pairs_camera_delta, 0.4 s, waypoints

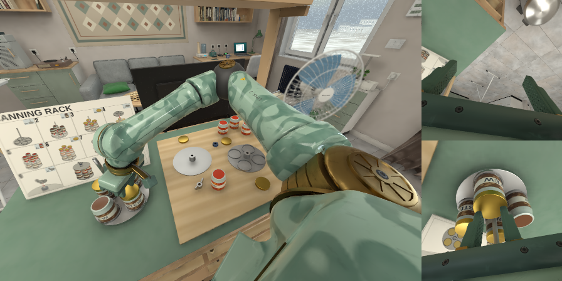R -258 144 437, -33 68 65, -23 61 -76, 29. L -459 218 17, -33 53 78, -61 50 -61, 110. Base. Head -52 39. Camera 489, 0 -78 -63

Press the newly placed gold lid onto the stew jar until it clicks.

R: position x=-1 y=+6 z=+6 rotation rx=+0.1 ry=-0.1 rz=+0.1 | L: position x=+0 y=+0 z=+0 rotation rx=-0.3 ry=+0.2 rz=+0.1 | base forward=+0 left=+0 turn_left=+0.0
